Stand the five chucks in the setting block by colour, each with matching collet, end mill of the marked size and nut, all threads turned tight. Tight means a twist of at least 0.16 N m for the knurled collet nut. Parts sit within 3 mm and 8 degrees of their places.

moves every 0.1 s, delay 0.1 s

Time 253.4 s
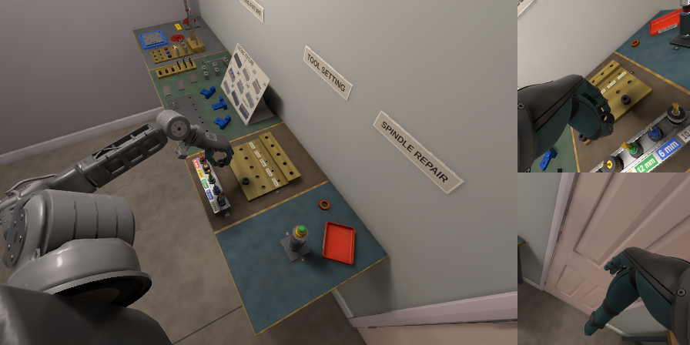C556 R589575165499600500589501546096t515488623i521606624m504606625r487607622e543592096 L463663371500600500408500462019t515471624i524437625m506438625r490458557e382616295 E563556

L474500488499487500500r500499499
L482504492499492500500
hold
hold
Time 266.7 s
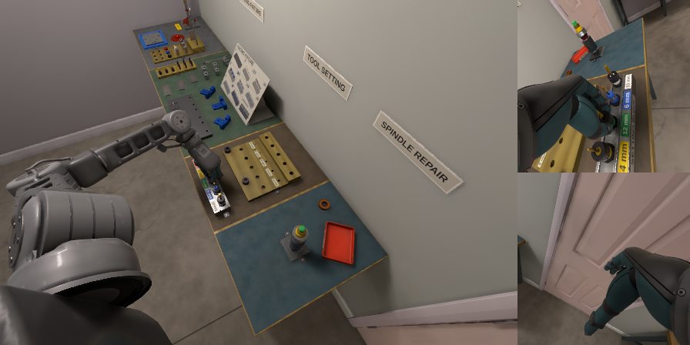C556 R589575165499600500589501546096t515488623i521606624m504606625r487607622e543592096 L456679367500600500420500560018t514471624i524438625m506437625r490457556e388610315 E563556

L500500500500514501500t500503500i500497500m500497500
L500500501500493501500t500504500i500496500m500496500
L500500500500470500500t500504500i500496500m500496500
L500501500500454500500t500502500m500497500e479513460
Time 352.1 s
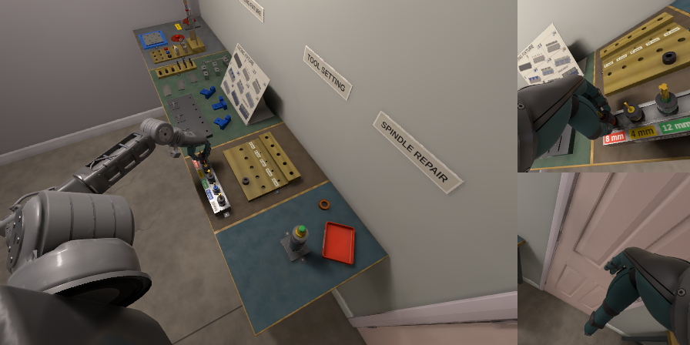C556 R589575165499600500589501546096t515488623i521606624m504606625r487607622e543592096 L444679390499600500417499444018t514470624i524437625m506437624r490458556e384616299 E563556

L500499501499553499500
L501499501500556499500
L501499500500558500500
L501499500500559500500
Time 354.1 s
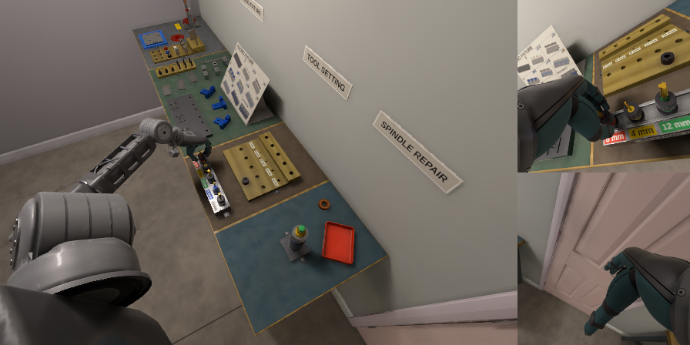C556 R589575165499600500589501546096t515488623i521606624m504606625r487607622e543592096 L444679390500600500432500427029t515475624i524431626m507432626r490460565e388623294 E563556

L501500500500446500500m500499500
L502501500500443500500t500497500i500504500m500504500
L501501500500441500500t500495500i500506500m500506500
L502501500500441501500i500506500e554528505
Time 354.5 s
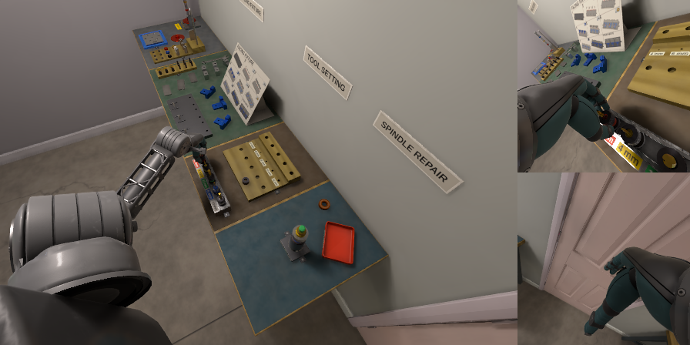C556 R589575165499600500589501546096t515488623i521606624m504606625r487607622e543592096 L444679390501600500511500401024t515473624i524434626m507434626r490460566e408641283 E563556

L501500500500458501500t500501500i500506500m500506500e531513512
L500500501500481501500t501498499i500502499m500502499
L499501500499496501500t502490498i499504499m499505498r500500499
L501501499t502482496i499505498m499506497r500500497
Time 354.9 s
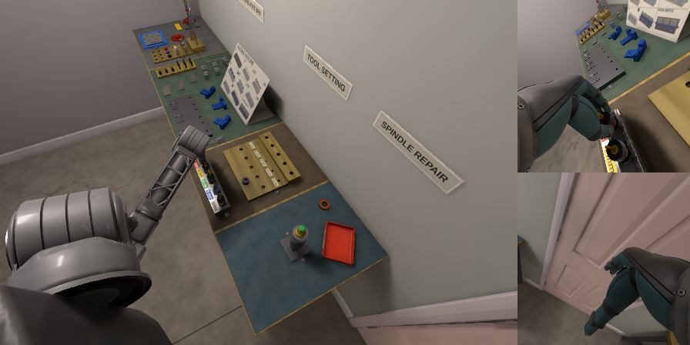C556 R589575165499600500589501546096t515488623i521606624m504606625r487607622e543592096 L444679390500600501547500412021t515473624i524437625m506438625r490460566e416645286 E563556

Lt502481495i499507498m499507497
Lt501482495i499509497m500509497r500500497
L500500500500509500500i499510497r500500497
L500500500500530500500m500509496
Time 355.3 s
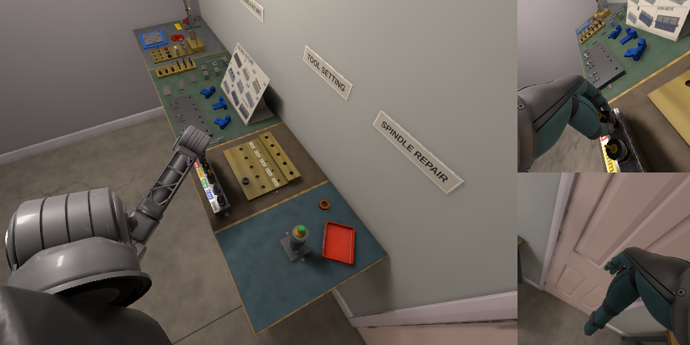C556 R589575165499600500589501546096t515488623i521606624m504606625r487607622e543592096 L444679390500600500543500410018t515471624i524438625m506438626r490460562e415644286 E563556

L500500500499549500500i498509497r500500497e447473498
L500500500499558500500
L500500500500558499500r500499497
L500500500500555499500
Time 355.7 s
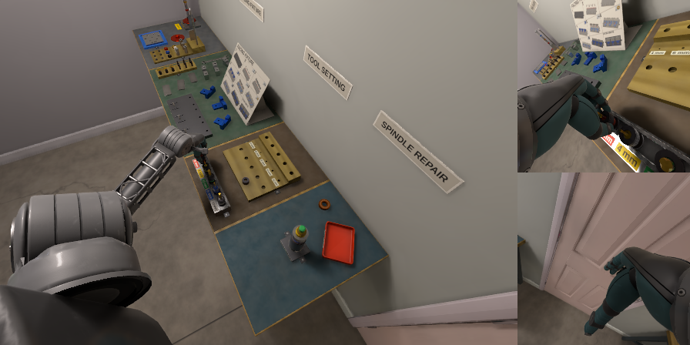C556 R589575165499600500589501546096t515488623i521606624m504606625r487607622e543592096 L444679390499600499482499402018t515471624i524438625m506438625r490459559e399636286 E563556

L500500500500551499500
L500500500500549499500m500508497r500499498
L500500500500548499500e492475531
L500500500500549499500
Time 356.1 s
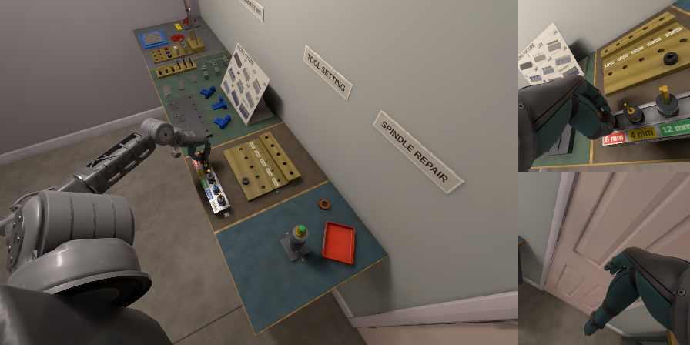C556 R589575165499600500589501546096t515488623i521606624m504606625r487607622e543592096 L444679390499600500418499443018t515471624i524438625m506438625r490458556e384616299 E563556

L500500499499552499500
L500500500500556500500
L500500500500559500500
L500500499500559500500
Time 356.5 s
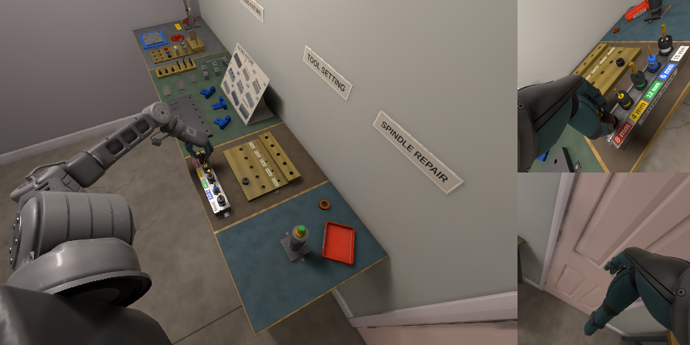C556 R589575165499600500589501546096t515488623i521606624m504606625r487607622e543592096 L444679390500600500400500505018t515471624i524438625m506438625r490458556e388613311 E563556

L500500500500559500500
L500499500500554500500t500489497i499505499m500505498r500499500
L499499500500542500500t500498500i500501500m500501500r500499500
L499499500500524500500t500502500i500498500m500498500r500501500
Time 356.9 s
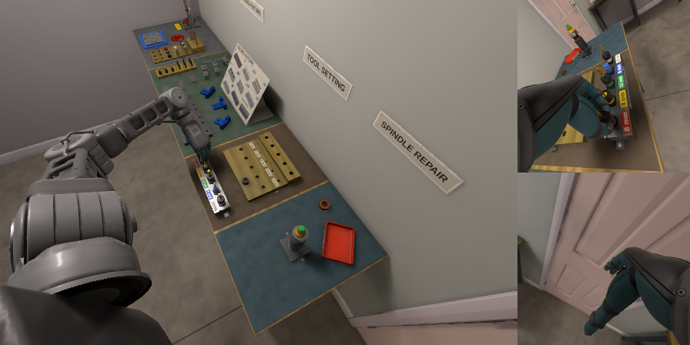C556 R589575165499600500589501546096t515488623i521606624m504606625r487607622e543592096 L444679390500600500436500577019t515471624i524437626m506437626r490457556e402606332 E563556

L500500500500501500500t500504500i500497500m500496500r500501500
L500501500500479501500t500504500i500495500m500495500e488504488
L500502499500459501500
L500500500500447500500t500501500m500497500r500501503
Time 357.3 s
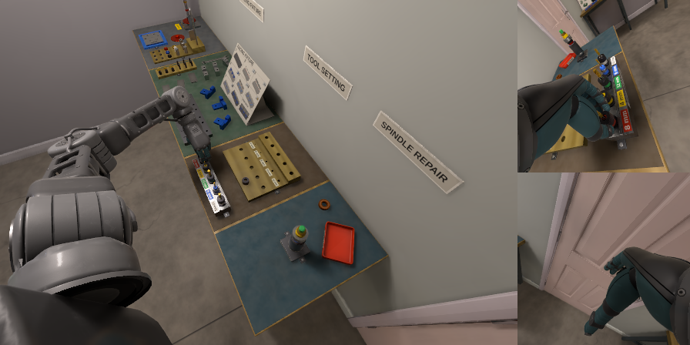C556 R589575165499600500589501546096t515488623i521606624m504606625r487607622e543592096 L444679390499600500422499562028t515476625i524432626m506432626r490458556e398607328 E563556

L499500500500441499500r500501505e467518452
L499500500500440500500r500501505
L500500500500440500500r500501506
L501499500501442500500r500501505e485520449
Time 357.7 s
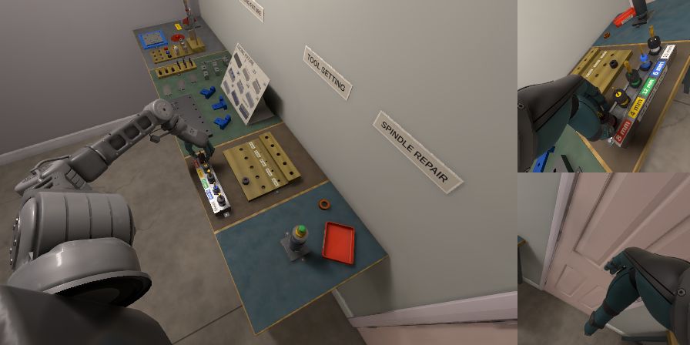C556 R589575165499600500589501546096t515488623i521606624m504606625r487607622e543592096 L444679390499600499401499485030t515476625i524432626m506431626r490459562e387613309 E563556

L500500500501445499500r500500504e501533449
L501500500501447499500e510536454
L501501500500448500500r500500501
L501500500500448500500e525533469
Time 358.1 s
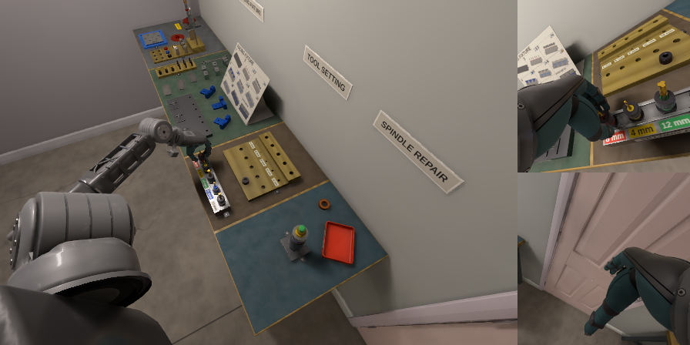C556 R589575165499600500589501546096t515488623i521606624m504606625r487607622e543592096 L444679390500600499437499422030t515476625i524432626m506431626r490460565e389625292 E563556

L500500500501446500500
L501501499500443500500t500497500i500504500m500503500
L501501500500441501500t500494500i500506500m500506500
L501500500500441501500i500507500e555529504
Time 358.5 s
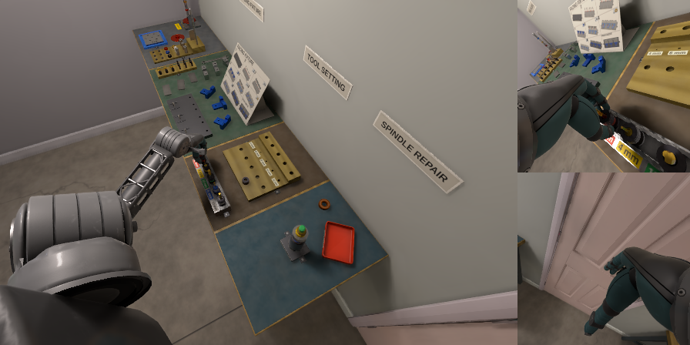C556 R589575165499600500589501546096t515488623i521606624m504606625r487607622e543592096 L444679390501600500509500400024t515473625i524435626m506434626r490460566e408641283 E563556

L501500500500456501500t500495500i500507500m500506500e533514511
L500500500500479501500t500498499i499503499m500502499
Lt501491498i499505498m500504498r500500499
Lt502484495i498507497m500506497r500500497
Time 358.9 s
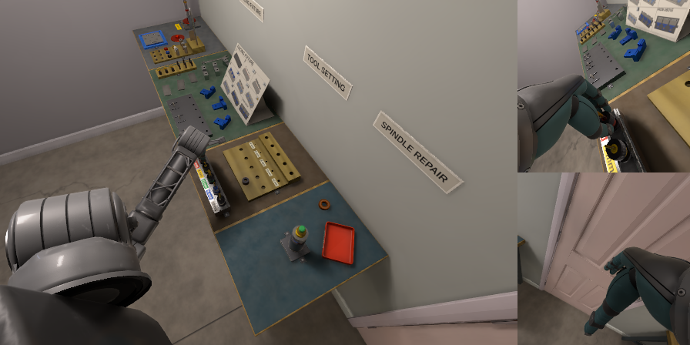C556 R589575165499600500589501546096t515488623i521606624m504606625r487607622e543592096 L444679390500600501546500411021t514473625i524437626m506437626r490460566e416645286 E563556

Lt502481495i498510497m500508497
L500500500499507500500r500500497
L499500501499527500500t502482495m500509497r500500497
L499500501500547500500i499511497e448474497
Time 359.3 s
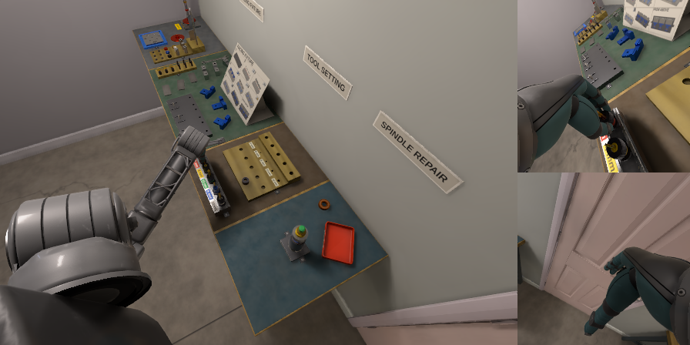C556 R589575165499600500589501546096t515488623i521606624m504606625r487607622e543592096 L445679390500600499533499406018t515470624i524437626m506437625r490460562e412643285 E563556

L499500500500557500500r500500497
L500500500500559500500
L500500500500555499500i498510497r500499497
L500500500500552499500
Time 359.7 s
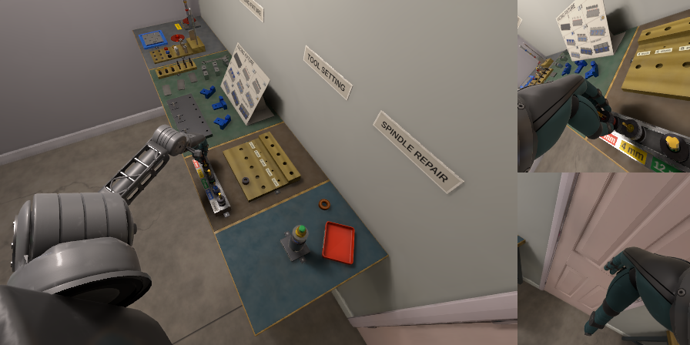C556 R589575165499600500589501546096t515488623i521606624m504606625r487607622e543592096 L444679390499600500457499410018t515471625i525438626m507438626r490460559e389626290 E563556

L501500500500549499500e478463531
L500500500499548499500r500499499
L500500500499549499500
L500500500500553499500
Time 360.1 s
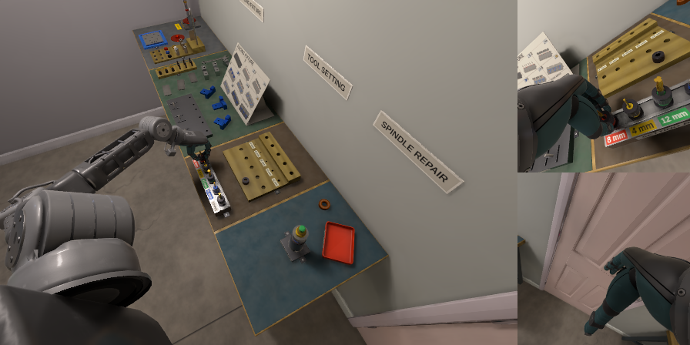C556 R589575165499600500589501546096t515488623i521606624m504606625r487607622e543592096 L444679390499600499414499448018t515471625i525438626m506438626r490458557e384616299 E563556

L501500500500556499500r499499499
L501500500500558500500
L501500499500559500500
L501500499500559500500
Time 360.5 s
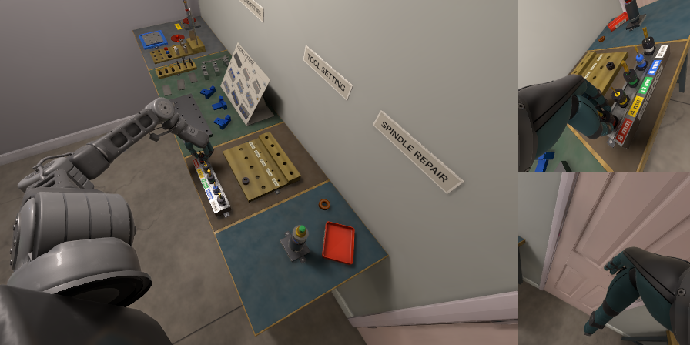C556 R589575165499600500589501546096t515488623i521606624m504606625r487607622e543592096 L444679390500600500406500533018t515471625i525438626m506438626r489457556e393610321 E563556

L500500500500555500500t501488497i498506498m500505498
L499499500500544500500t500497500i500501500m500501500
L499499500500527500500t500501500i500498500m500498500
L499500500500503500500t500503500i500497500m500496500
